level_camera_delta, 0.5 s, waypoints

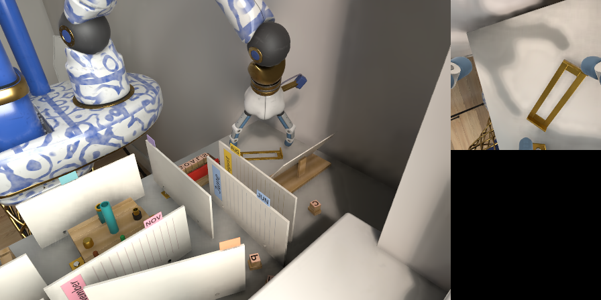R 70 411 650, 1 93 38, -7 38 -92, 127, tips 0 -68 146, 60 35 146, -67 39 147. Base. Camera 470, -3 59 81, 100 5 0

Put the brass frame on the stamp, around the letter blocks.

R502514501500500500515t500486500i511506500m496502499 B500500500
